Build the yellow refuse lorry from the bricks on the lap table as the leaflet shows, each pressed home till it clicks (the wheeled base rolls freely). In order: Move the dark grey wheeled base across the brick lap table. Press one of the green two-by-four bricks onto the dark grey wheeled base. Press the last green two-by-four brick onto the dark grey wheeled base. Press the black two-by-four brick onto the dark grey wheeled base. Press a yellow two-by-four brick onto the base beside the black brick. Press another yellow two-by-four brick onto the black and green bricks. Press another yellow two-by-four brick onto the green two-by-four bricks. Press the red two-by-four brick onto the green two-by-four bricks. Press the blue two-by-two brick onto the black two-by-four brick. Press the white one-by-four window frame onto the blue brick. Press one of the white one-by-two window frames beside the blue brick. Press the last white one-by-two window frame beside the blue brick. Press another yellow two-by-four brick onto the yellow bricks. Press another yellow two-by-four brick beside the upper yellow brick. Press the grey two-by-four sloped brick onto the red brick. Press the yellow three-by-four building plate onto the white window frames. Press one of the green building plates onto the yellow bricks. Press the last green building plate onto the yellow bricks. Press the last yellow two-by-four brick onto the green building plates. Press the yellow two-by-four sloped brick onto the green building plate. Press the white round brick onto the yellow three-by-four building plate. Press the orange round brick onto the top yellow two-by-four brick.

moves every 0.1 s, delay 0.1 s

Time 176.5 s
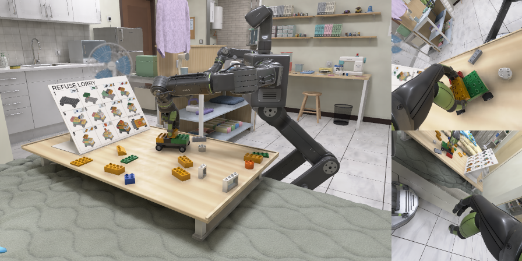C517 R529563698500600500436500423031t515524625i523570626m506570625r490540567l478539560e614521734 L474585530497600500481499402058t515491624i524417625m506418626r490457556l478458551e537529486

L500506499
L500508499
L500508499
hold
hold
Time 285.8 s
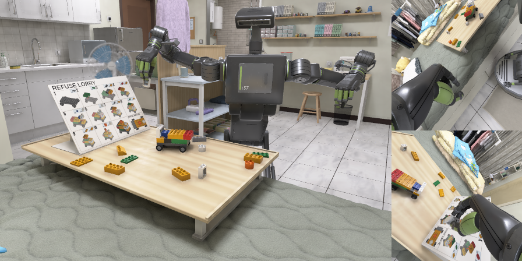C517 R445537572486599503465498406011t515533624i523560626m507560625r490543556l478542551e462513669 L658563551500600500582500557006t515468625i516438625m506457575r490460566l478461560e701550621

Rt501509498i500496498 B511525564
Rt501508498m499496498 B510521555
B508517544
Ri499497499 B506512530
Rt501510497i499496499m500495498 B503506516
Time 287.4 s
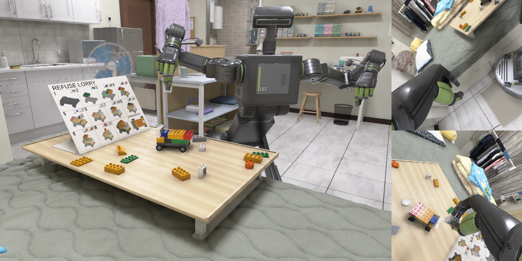C517 R471537538486599500486498401011t515534624i524559625m506560625r490543556l478542551e467513633 L683563566500600500567500574006t515468625i516438625m506457575r490460566l478461560e710550646

R500519498
R500533498
R500543497t501510497
R500547497t501508498i499496499m500496499
R501546497t501507498
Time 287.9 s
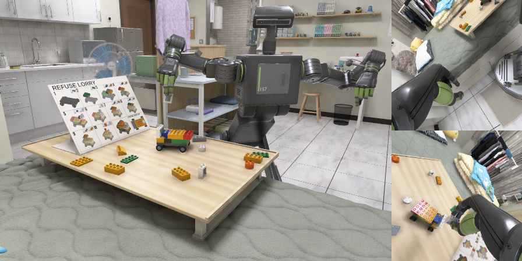C517 R471551538486599500487498401011t515534624i524560625m506560625r490543556l478542551e468516635 L683563566500600500567500574006t515468625i516438625m506457575r490460566l478461560e710550646

R501537497t500506499i499497499m500497499r500500501l501499501
R501526498t500505499i500497499r500499502
R500515499t500504499i500498499r500499502l501499502
R500506499t500504499m499498499r500499503l500499502
Rt500503499i500499499r500499503l500499503
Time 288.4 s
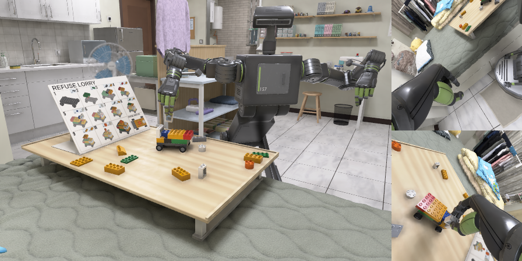C517 R471569537486599500487498401012t515533625i524560625m507560626r490542558l479541552e468518636 L683563566500600500567500574006t515468625i516438625m506457575r490460566l478461560e710550646

Ri500499500m500499499r500499503l500499503
hold
Rt501508498i499497499m500497499
Rt501509497i499496498m500495498r500501498l500501498
Rt501509498l501501498
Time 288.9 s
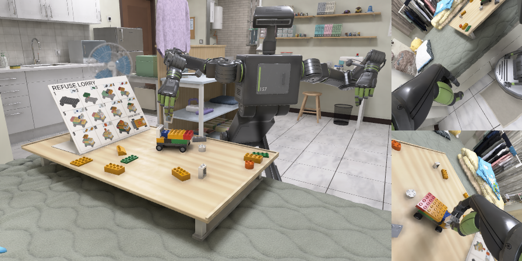C517 R471569537486599500487498401013t515533624i524560625m506560625r490541561l478540556e468518636 L683563566500600500567500574006t515468625i516438625m506457575r490460566l478461560e710550646

Ri499495499r500500497l501501498
Rt501512496i499494498m499494497r500501497l500501498
hold
R501503499501501502500t501511497i499495499m499495498l500501498
R501507498502503505500r499501499
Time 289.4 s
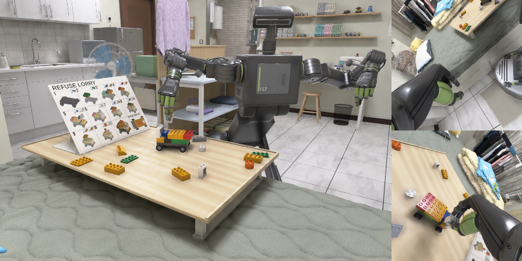C517 R471569537486599500487498401011t515534624i523560625m506560625r490543557l478541552e468518636 L683563566500600500567500574006t515468625i516438625m506457575r490460566l478461560e710550646

R500511498502503505500t501513496i499493498m500494498
R499513499t501512496r500500499
R499510499t501510497i500495498m500495498
R499506499t500508498i500496499m500496499
R499504499t500507498
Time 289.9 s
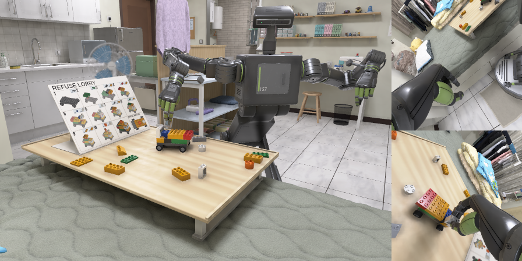C517 R471574537481598502483499401011t515533624i524560625m506560625r490543556l478542551e466517633 L683563566500600500567500574006t515468625i516438625m506457575r490460566l478461560e710550646

R498503499i499497499m500497499r500500501e500505502
R499503499t500506498l500499501
R499504499t500505499i499498499r500499502l501499502
R499504499500500499500t500504499m500498499r500499503l501499503
R497503499499500496500t501506498m500497498
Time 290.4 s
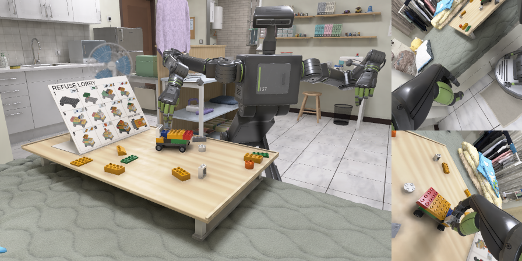C517 R470577537481598502483499401012t515533624i523560625m506560626r490543557l478541552e466519633 L683563566500600500567500574006t515468625i516438625m506457575r490460566l478461560e710550646

R497503499499500494500t501507498i500497499r500500501l500500501
R496503498499500493500t501508498r500500499l500500499
R496504497499500492500t501512497i499495499m499495499r500500498
R495504497499500491500t501514496i499493498m499493498r499501498l500501498
R496503498499500493500r499501498
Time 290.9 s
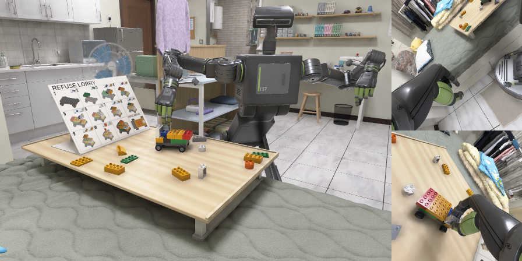C517 R469579536492600500483499401012t515534624i524560625m506560625r490542559l479541553e467519634 L683563566500600500567500574006t515468625i516438625m506457575r490460566l478461560e710550646

Rt501511497i499494498m500494497
Rt500509498i499495499m500495498r500501498l500500499
R501499499t500507498i499496499m500496498r500500499
Rt500506498i500497499m500497499r500500501l501500500
Rt500505498i500498499m500498499r500499502l501499502
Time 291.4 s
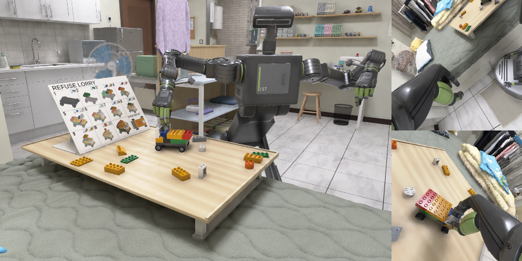C517 R468580536498600499483499401012t515533625i523560626m506560625r490543556l478542551e467519634 L683563566500600500567500574006t515468625i516438625m506457575r490460566l478461560e710550646

Rt500504499m500499499r500499503l501499503
Rr500499503l500499503
Rt500508498i499497499m500496499
Rt501510497i499496499m500495498r500500499l500500499
Rt501510497r500501497l501501498
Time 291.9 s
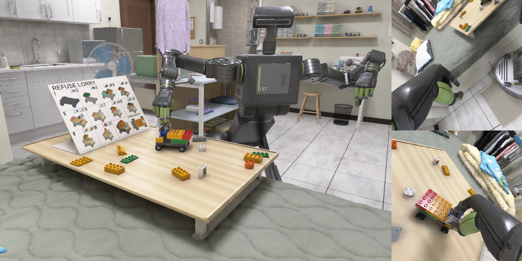C517 R468580536498600499483499401012t515533624i524560625m506560625r490542560l478540555e467519634 L683563566500600500567500574006t515468625i516438625m506457575r490460566l478461560e710550646

R500500499499501499500
R499500498499501498500t501508498r500501498l500501498
R499501498
R500503498499500499500
R500503499m499496499
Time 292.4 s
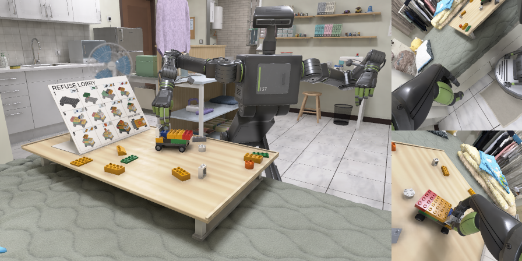C517 R468580536500600498482498402012t515533624i523560625m507560625r490543557l478542552e467520635 L683563566500600500567500574006t515468625i516438625m506457575r490460566l478461560e710550646

R500503499t500508498
R500503499i500497499
R500503499t500507498m500497499l501500501
Rt501506498r500499501
Rl501499501
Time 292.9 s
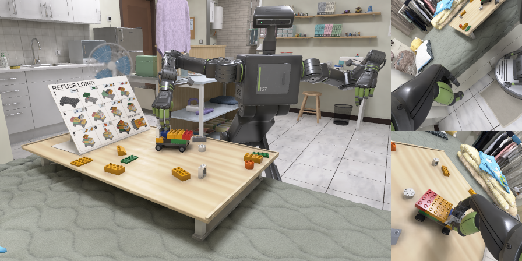C517 R468581535500600497482497402012t515533624i524560625m506560626r490543557l478542552e467520635 L683563566500600500567500574006t515468625i516438625m506457575r490460566l478461560e710550646

hold
Rt501510498i499496499m500496498
Rt501512497i499495499m500494498r500501499l500501499
Rt501513496i499494498
Rt501512497r500501498
Rt501510497i499496498m500495498
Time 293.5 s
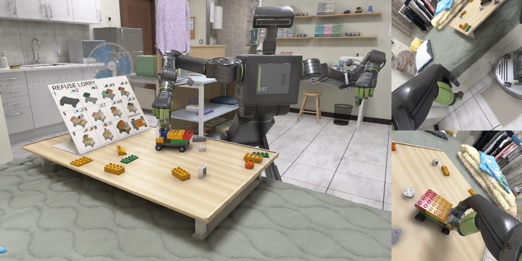C517 R468581535500600497482497402011t515534624i524559625m506560625r490543557l478542552e467520635 L683563566500600500567500574006t515468625i516438625m506457575r490460566l478461560e710550646

Rt501508498i499497499m500496498
Rt501507498i500497499m500497498r499500500
Rm499497499r500500501
Rt500503500i500499500m500498500
R500499500500500500500t499500500i499500500m500500501r500500499
Rt500498500i499502500m500502500r500500499
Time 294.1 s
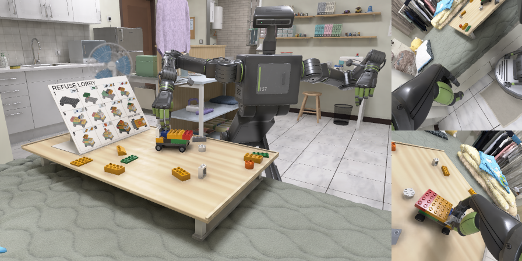C517 R468581535500600497482497402013t515533625i524560625m507560626r490543557l478542551e467520635 L683563566500600500567500574006t515468625i516438625m506457575r490460566l478461560e710550646

Rt500496500i500504500m500504500
Rt500496500i500504500m500504500
R500499499m500504500r500499502l500499501
R500495499
R500489499t500502500i500499500m500498500r500498506l500498505
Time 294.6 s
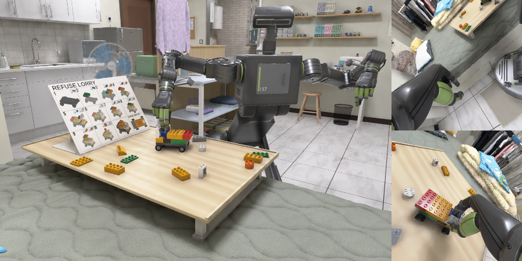C517 R468581536500600497482497402022t515528625i523565625m507565626r490542557l478541552e467520635 L683563566500600500567500574006t515468625i516438625m506457575r490460566l478461560e710550646

R501487502t501506499i500498500m500496499r500498508l501498507
R501488505501500500500t502517495i499493498m499492497r500499505l501499504
R501492506502500500500t501507498i500497499m500496498r500500503l501500503
R501497506503499500500t501512496i500494498m500494498r500501499l500501499
R501499505t499497501i501501500m500500501r500500501l500500501
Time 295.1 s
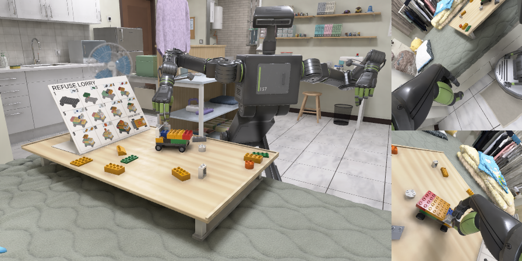C517 R468576538500600499482499402005t516540622i523560624m506559623r490540565l479539558e469518637 L683563566500600500567500574006t515468625i516438625m506457575r490460566l478461560e710550646

R501500502501500500500t500505498i500497499m500497499r500500498l500500499
Rt499490504i501503502m500504502r500500502l500500501
Rt499491503i500503502l500500501
hold
Ri500501500
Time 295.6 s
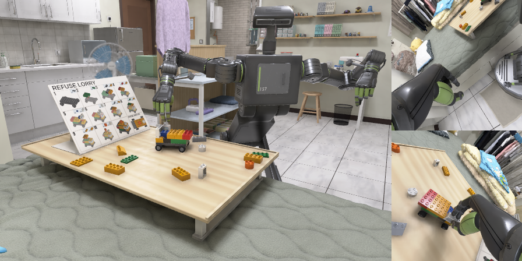C517 R468576539500600500483500402012t515534624i524561625m506560625r490541566l478539559e469517638 L683563566500600500567500574006t515468625i516438625m506457575r490460566l478461560e710550646

hold
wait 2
R499502499
R498505499
R499507499
R500506498
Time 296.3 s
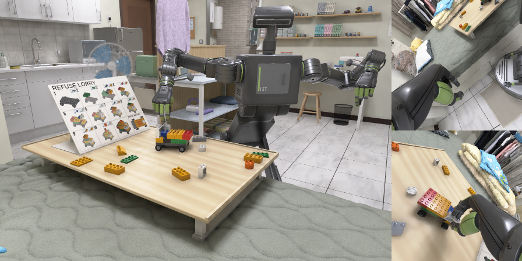C517 R467577539500600500483500402014t515532624i524561625m506561625r490541566l478539559e469518638 L683563566500600500567500574006t515468625i516438625m506457575r490460566l478461560e710550646

R501506499e500504502
R500507499500500500500e500504502
Rm500502501e500503501
hold
Ri500503501
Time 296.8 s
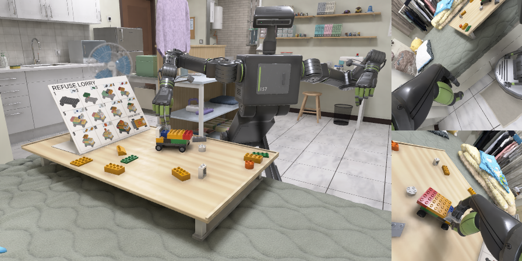C517 R468579539500600499483499402012t515532624i523559624m506560625r490541566l478539559e469519638 L683563566500600500567500574006t515468625i516438625m506457575r490460566l478461560e710550646

Rm500503501
Ri501504502
Ri501504502m500504501
Ri501505502
Rm501502501
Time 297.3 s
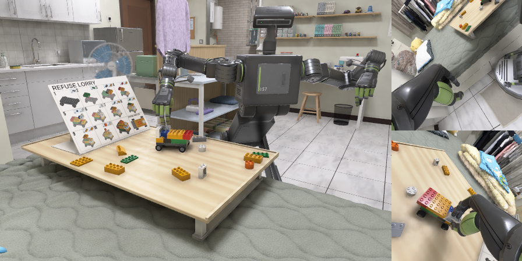C517 R468578539500600499483499402013t515532624i523559625m506562625r490541566l478539559e469519638 L683563566500600500567500574006t515468625i516438625m506457575r490460566l478461560e710550646

Rt500499500i501507502m501503501
R499502500501500500500
R499498500500500500500i501508502
R499495499i501508501m500501501
R500491497500499500500i500503500m499499500
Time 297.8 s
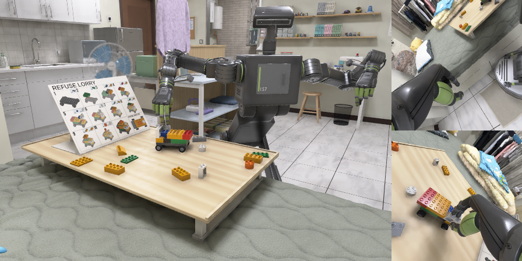C517 R467578539500600499483499402019t515531624i524565627m507565626r490541566l478539559e469519638 L683563566500600500567500574006t515468625i516438625m506457575r490460566l478461560e710550646

R504485493500497501500i499497499m499498499
R508481486500494500500t500494500i499502499m500504499
R512484474500489500500t500492500i500504499m500507499
R515489465501484500500m500506500
R517496461501482500500
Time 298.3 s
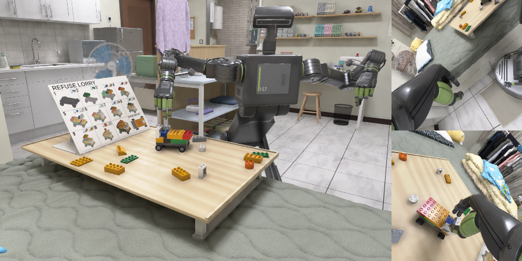C517 R471570531499600498496498400028t515526624i524569625m506569625r490541566l478539559e466518632 L683563566500600500567500574006t515468625i516438625m506457575r490460566l478461560e710550646

R517501461500483500500i500501500e482511459
R517504462500483500500e485512457
R518505462500482500500e488511455
R518505462500482500500e491512454
R518505462500483500500
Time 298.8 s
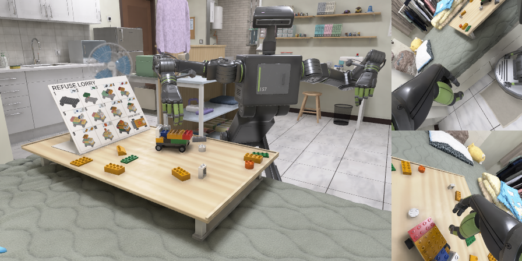C517 R480572510500600500530500405032t515524624i524570625m506570625r490541566l478539559e456523608 L683563566500600500567500574006t515468625i516438625m506457575r490460566l478461560e710550646

R518505462500483500500
R517505462500483500500
R518505461499483500500
R518505462499483500500
R517505462500483500500
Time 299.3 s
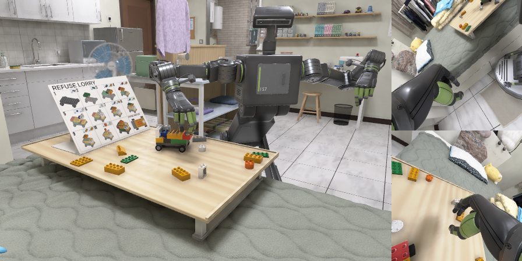C517 R490575489500600499559499419032t515524624i524570625m506570625r490541566l478539559e455530582 L683563566500600500567500574006t515468625i516438625m506457575r490460566l478461560e710550646

R517506462500483500500
R518506462500482500500
R518507462500483500500
R517512464500484501500e527506455
R515516469499485501500
